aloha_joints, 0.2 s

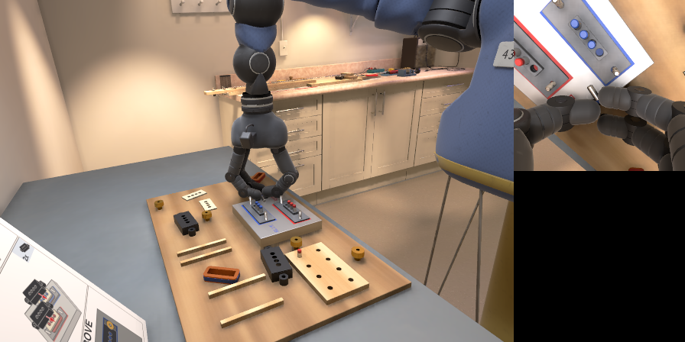R joints 119 46 -123 135 -69 6 -146, 547 -237 32, 0 0 -100, 76 -65 0, 0, tips 0 -11 158, 15 8 160, -15 9 160. Torso joints 607. Camera 749 333 319, -30 -89 -36, -94 34 -6
[2.077, 0.809, -2.147, 2.358, -1.198, 0.104, -2.541, 0.00, 0.000, -0.011, 0.158, 0.015, 0.008, 0.160, -0.015, 0.009, 0.160, 0.607]

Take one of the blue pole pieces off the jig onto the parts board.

[2.077, 0.809, -2.147, 2.358, -1.197, 0.104, -2.541, 0.00, 0.000, -0.009, 0.157, 0.015, 0.006, 0.159, -0.015, 0.007, 0.159, 0.607]
